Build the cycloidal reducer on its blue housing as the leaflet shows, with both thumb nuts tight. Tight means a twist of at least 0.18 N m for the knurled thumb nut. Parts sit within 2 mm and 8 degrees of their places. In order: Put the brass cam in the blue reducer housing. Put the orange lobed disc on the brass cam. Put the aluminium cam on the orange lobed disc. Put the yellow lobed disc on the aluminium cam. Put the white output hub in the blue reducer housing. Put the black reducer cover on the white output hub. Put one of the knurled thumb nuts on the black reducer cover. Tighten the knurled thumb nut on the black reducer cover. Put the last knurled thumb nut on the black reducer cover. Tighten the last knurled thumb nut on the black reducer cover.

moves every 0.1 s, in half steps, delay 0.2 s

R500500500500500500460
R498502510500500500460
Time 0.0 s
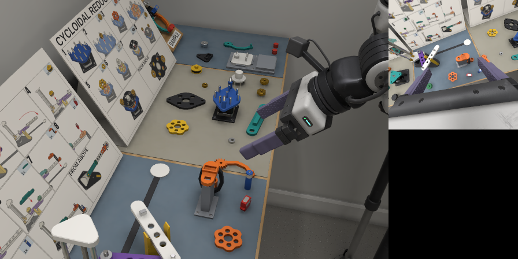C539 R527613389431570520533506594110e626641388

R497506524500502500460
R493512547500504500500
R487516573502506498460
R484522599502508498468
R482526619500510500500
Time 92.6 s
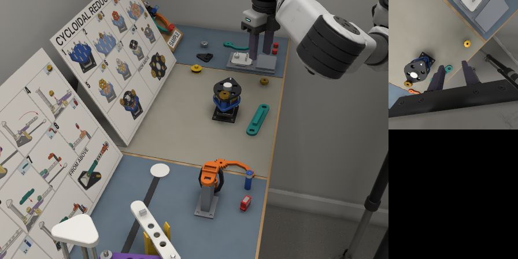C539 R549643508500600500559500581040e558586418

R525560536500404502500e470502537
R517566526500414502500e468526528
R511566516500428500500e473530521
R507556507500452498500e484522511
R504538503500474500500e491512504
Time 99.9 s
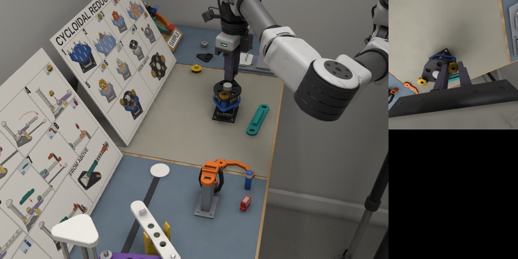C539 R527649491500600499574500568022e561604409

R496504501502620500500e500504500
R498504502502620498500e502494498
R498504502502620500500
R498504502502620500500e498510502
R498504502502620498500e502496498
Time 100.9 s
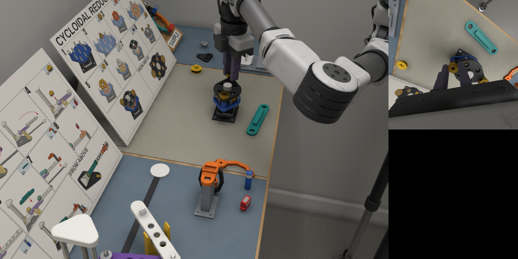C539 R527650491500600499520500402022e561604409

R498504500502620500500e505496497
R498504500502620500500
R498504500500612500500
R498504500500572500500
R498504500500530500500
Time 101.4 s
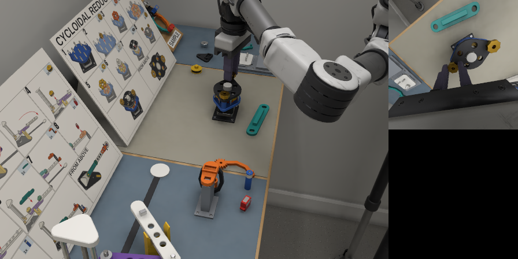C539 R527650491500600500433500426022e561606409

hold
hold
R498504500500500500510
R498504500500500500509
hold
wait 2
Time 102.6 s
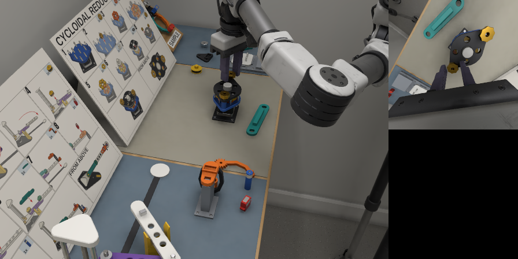C539 R526650491500600500433500426031e561606409

R500500500500382500500
R500500500500382500500
R502500500500382500500
R502500500498382500500
R500500500498382500500
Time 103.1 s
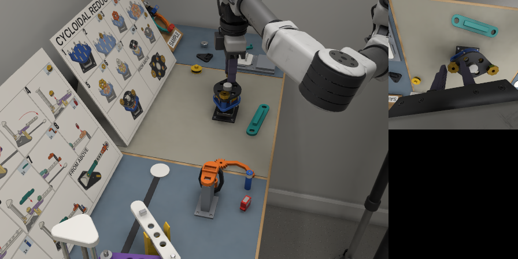C539 R526650491500600500539500408031e563597409

R500500500500382500500
R500500500500382500500
R500498500500382500500e508480502
R500500500500382500500e506490499
R500500500500382500500e500506498
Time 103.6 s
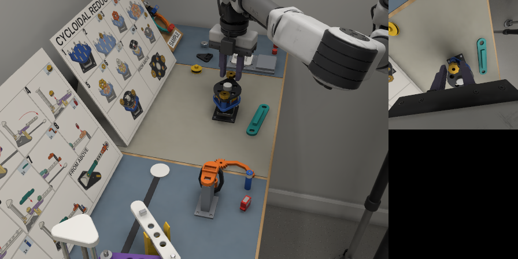C539 R526650491500600500599500489031e566588410

R500500500500382500500e500504500
R500500502500382500500e498504502
R500500500498382500500e498502500
R500500500498382500500e499494504
R500500500498382500500e500500500
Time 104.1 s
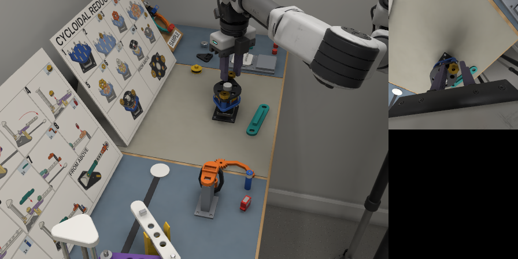C539 R526650491500600500567500574031e566588410

R500500500498382500500e502494500
R500500500500382500500e498508500
R500500500498380502500e502496498
R500500500498380500500e500500500
R500498500498382500500e500498500
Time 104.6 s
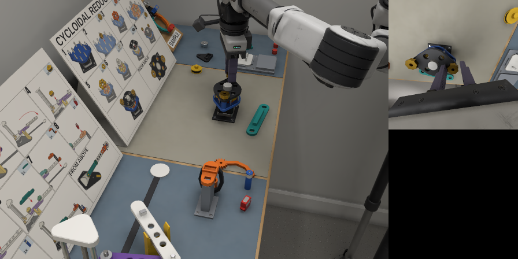C539 R526650491500600500458500591031e566588410

R500500500500382500500e502498500
R500500500498382500500e500500498
R500500500498390500468e499494504
R500500500500428500500
hold
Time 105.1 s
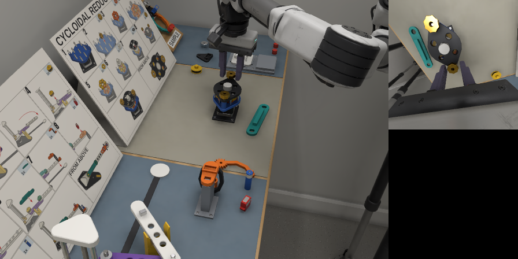C539 R526650491500600500401500513031e566587410

hold
R498500500500508500500
R498500500500546502500
R498500500500590502500
R498500500500614500500
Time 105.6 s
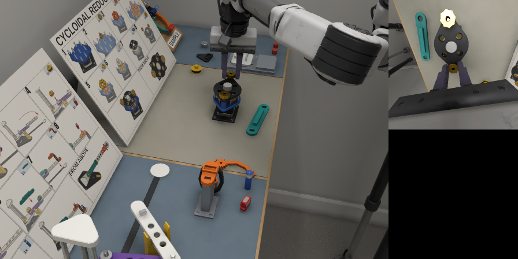C539 R527650491500600500402500520023e566588410

R498498500502620500500
R498498500502620500500e487546495
R496498499502620500500
R496498499502618500500
R496498501502618500500
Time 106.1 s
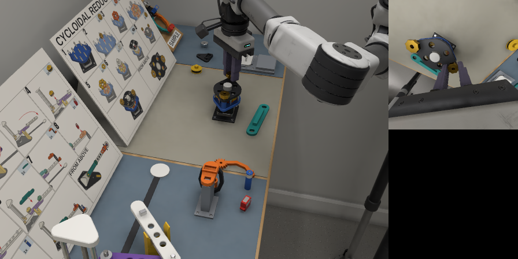C539 R527650491500600500467501595023e563598409

R496498501502618500500
R496498501504620501500
R496498501504620501500e500510498
R496498501504620501500e502500498
R496500501502618500500
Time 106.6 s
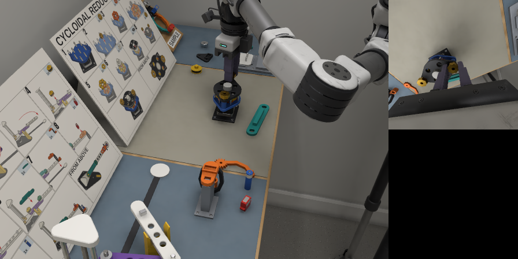C539 R527650491501600500566500575023e561605409

R496500501502618500500e500500500
R498500502502620500500e502496498
R498500502502620500500
R498500502502620500500e502496498
R498500502502618498500e502492498
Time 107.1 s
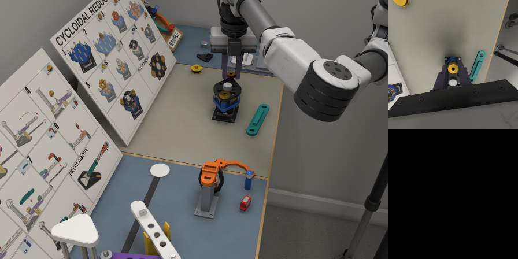C539 R527650491500600499595500469022e561605409

R498500502502618500500
R498500502502620500500e500498502
R498500502502620500500e502492500
R498500502502618500500
R498500502502618500500e500502500
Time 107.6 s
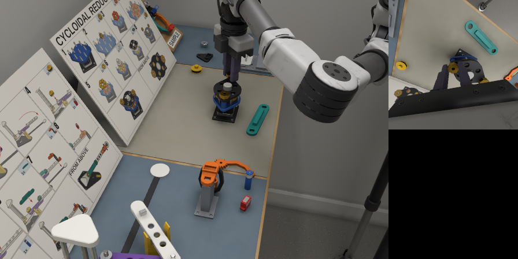C539 R527650491500600500530500405022e561604409

R498500502502618500500e502494498
R498500500502618500500
R498500500502612500500
R498500500502572500500
R498500500500528500500
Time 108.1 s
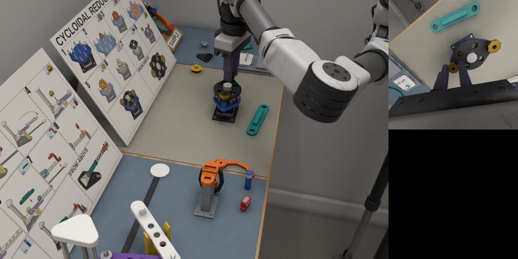C539 R527650491500600500433500426022e561607409

hold
hold
R498500500500500500510
R498500500500500500509
hold
hold
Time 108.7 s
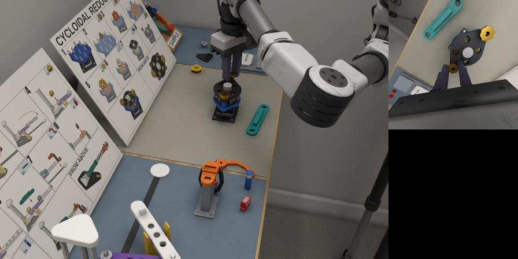C539 R527650491500600500423500436022e560608409

R500500500500490500500
R500498500500452500500
R500500500500410500500
R500500500500386500500
R502500500500382500500
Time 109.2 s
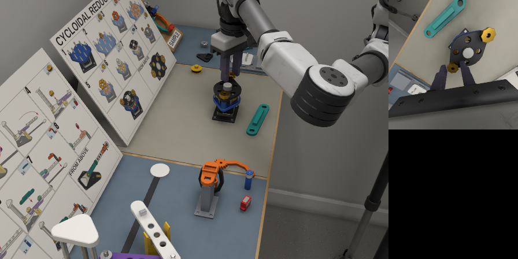C539 R526650491500600500448500415031e561605409

R502500500500382500500
R500500500498382500500
R500500500498382500500
R500500500500382500500
R500500500500382500500e516456503
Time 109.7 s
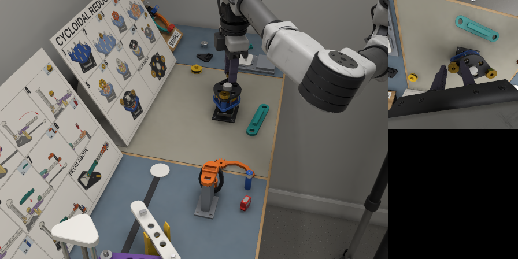C539 R526650491500600499549499413031e563596409

R500500500500382500500
R500500500500382500500e509472504
R500500500500382500500e502496498
R500500500500382500500e502496500
R500500500498382500500e498504500
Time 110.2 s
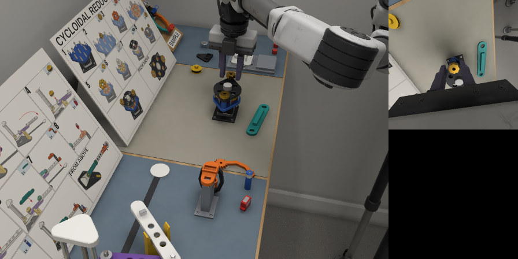C539 R526650491500600500600500499031e566588410

R502500500498382500500
R500500500500382500500e498508500
R500500500500380500500e500504500
R500500500500380500500e498508500
R500500500498382500500e500496502
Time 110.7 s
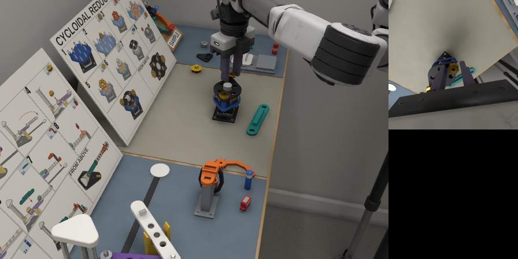C539 R526650491500600500559499581031e566589410

R500500500498382500500e502494502
R500500500498382500500e500500502
R500500500498382500500e502494502
R500500500498382500500e498502500
R500500500498382500500e500496500
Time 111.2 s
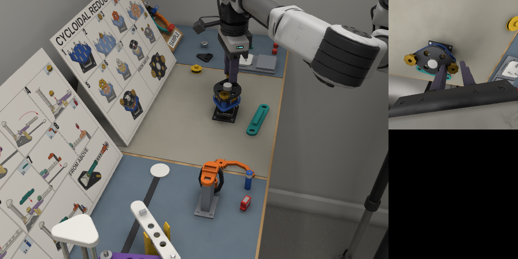C539 R526650491500600500458500591031e566588410

R500500500498382500500
R500500500498390502468e502492502
R500498500500428502500
Re497516495
R500500500500494500500
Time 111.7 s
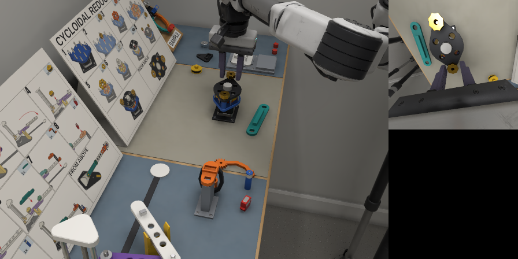C539 R527650491500600500401500513031e566587410

hold
hold
R498500500500510500500
R498500500500548500500
R498500500500590500500
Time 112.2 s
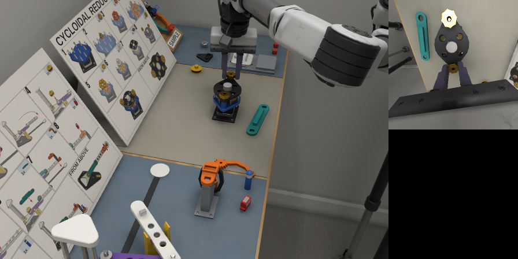C539 R527650491500600500400500508022e566588410

R498500500502614500500
R498500502502618500500
R498500502502620500500e486544497
R498500502502620500500
R496500499502620500500
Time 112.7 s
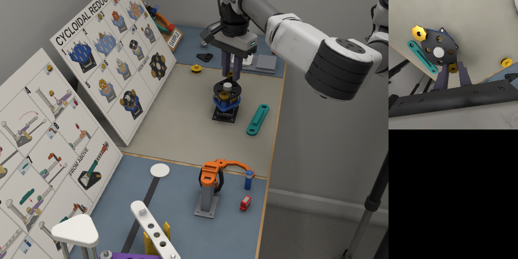C539 R527650491500600500439500579022e563596409

R496500499502620500500
R496500501502620500500
R496500501502620500500
R496500501502620500500e500504498
R496500501504618501500
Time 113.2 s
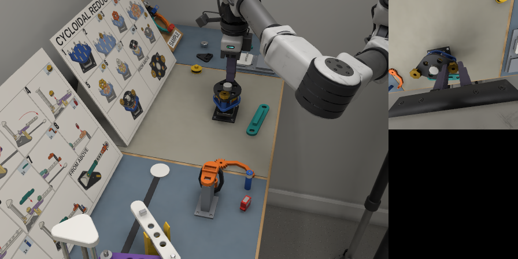C539 R527650491500600499539501592022e561605409

R496500501502618500500e501508496
R498500502502620500500e502496498
R498500502502620500500
R498500502502620500500e498512500
R498500502502620498500e502494498
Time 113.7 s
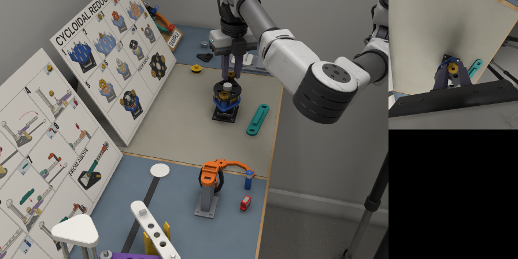C539 R527650491500600499600500501022e561605409

R498500502502620498500
R498500502502620500500
R498500502502620500500e502494498
R498500502502620500500
R498500502502618500500e498506502
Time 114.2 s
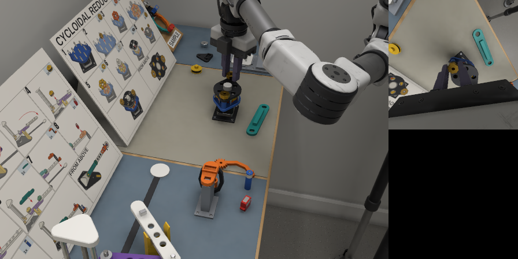C539 R527650491500600500558500419022e561605409

R498500502502618500500e500498502
R498500502502620500500e505488497
R498500500502620500500
R498500500502612500500
R498500500502572500500
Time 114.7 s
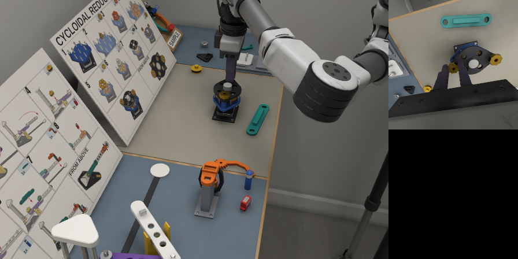C539 R527650491500600499448500414022e561605409

hold
hold
hold
R498500500500500500510
R498500500500500500509
hold
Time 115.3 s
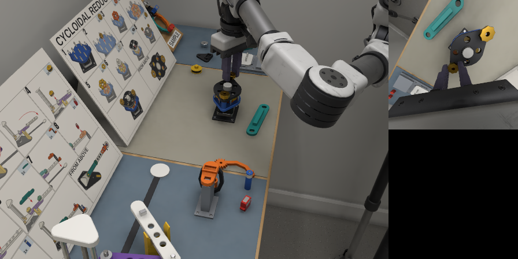C539 R527650491500600499424500435022e560608409

hold
R500500500500474500500
R500500500500428500500
R500500500500394500500
R500500500500382500500
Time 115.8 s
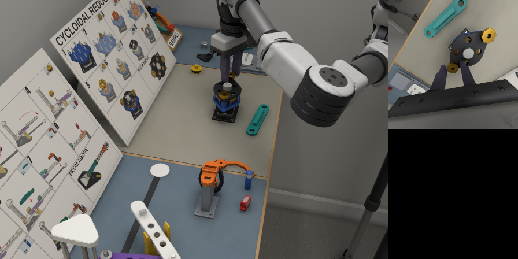C539 R526650491500600500449500414031e561606409

R500500500500380500500
R500500500498380500500
R502500500498380500500
R502500500500380500500
R500500500500380500500
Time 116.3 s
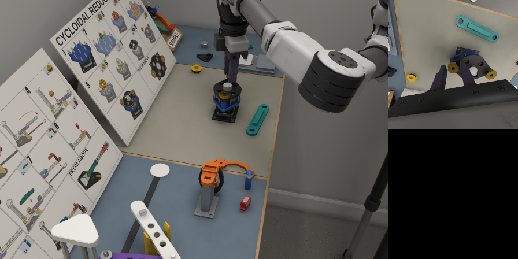C539 R526650491500600499541499409031e563597409

R500500500500380500500
R500500500498380500500
R500500500500382500500e507476504
R500500500500382500500e504490501
R500500500500380500500e498508500
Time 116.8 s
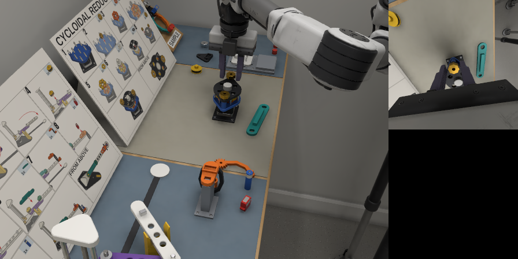C539 R526650491500600500600500503031e566588410

R500500500498380500500e500502498
R500500500498380500500e500498500
R500500500498380500500e500500500
R500500500500380500500e504494501
R500500500500380502500e500504500
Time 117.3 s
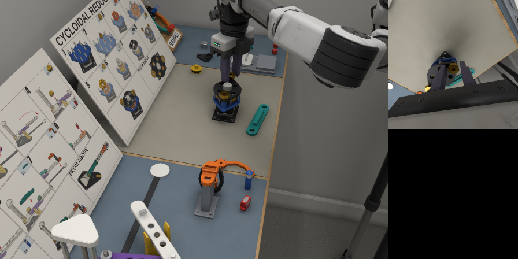C539 R526650491500600500555500584031e566588410

R500500500498380502500e500496502
R500500502498380500500e496506501
R500500500498380500500e500498502
R500500500500406500468
R500500500500452500500
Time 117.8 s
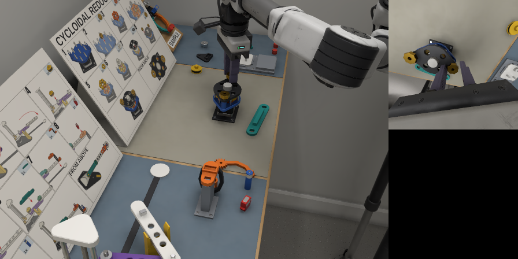C539 R526650491500600500453500588031e566588410

R500500500500486500500
hold
hold
hold
hold
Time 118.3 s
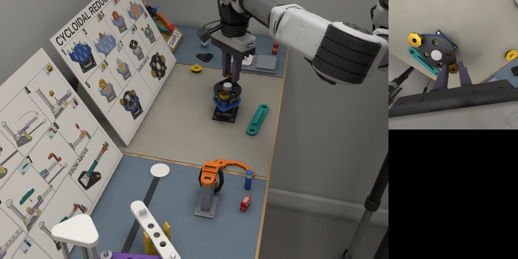C539 R527650491500600500435500576022e566586410

hold
R500500502502526500500
R500500502502572500500
R498500502502606500500
R498500502502620500500
R498500502502622500500
R498500502502620500500
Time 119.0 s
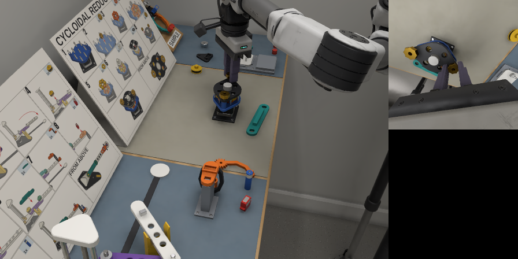C539 R527651491500600499482501598022e564593409

R498500502502620500500
R498500502504622499500
R498498502504622499500
R498498500502620498500
R498500500502620500500
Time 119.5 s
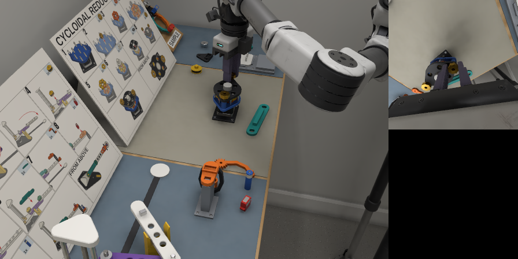C539 R527651491500600500578500563023e562602409

R498500500502622500500e500502500
R498500502502622500500
R498500500502622500500
R498500500502622500500e502496500
R498500500502620500500
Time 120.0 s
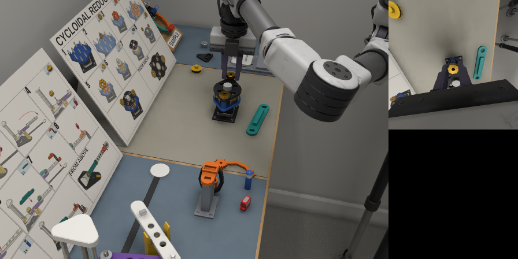C539 R527651491500600500588500452022e561606409

R496500499500620500500
R496500499500622500500e500494502
R498500502502620500500e502486502
R496500501502620500500
R496500501502620500500e500498502
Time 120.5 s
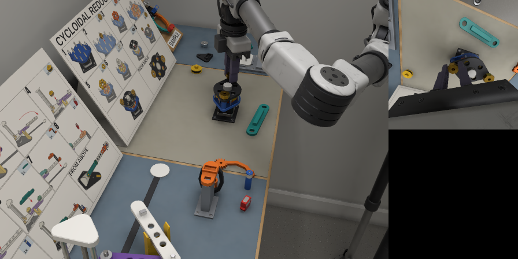C539 R527651491500600500510500401022e561605409

R496500501502620500500e502494498
R496500501502594500500
R496500501502550500500
hold
hold
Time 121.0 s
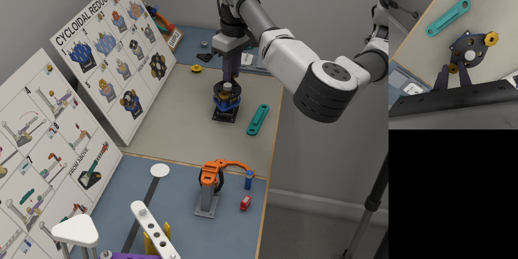C539 R527651491500600499425500434022e561606409

hold
R498500502502500500510
R498500502502500500509
hold
hold
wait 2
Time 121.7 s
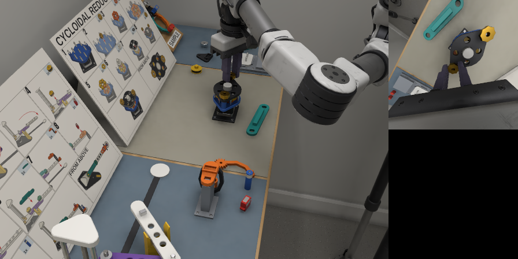C539 R527651491500600500424500435031e561606409

R500500500500474500500
R500500500500430500500
R500500500500396500500
R500500498498384500500
R500500500498382500500
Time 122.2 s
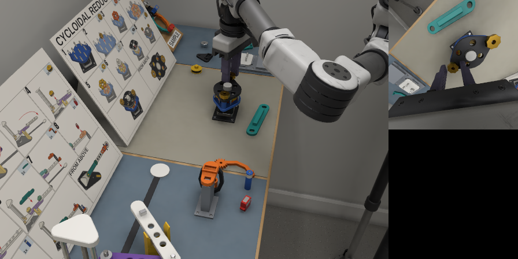C539 R526651491500600500467500406031e562603409

R500500500498380500500
R500500500500380500500
R500500500500382500500e513456505
R502500500500382500500
R500498500498382500500
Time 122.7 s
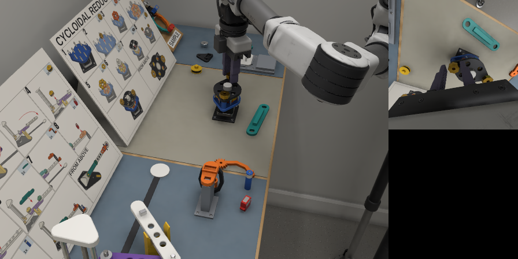C539 R526651491500600500558500418031e564593409

R500500500498382500500e504486501
R500500500500382500500e502496500
R500500500500382500500e500504498
R500500500498382500500e500502500
R500500500498382502500e502496500
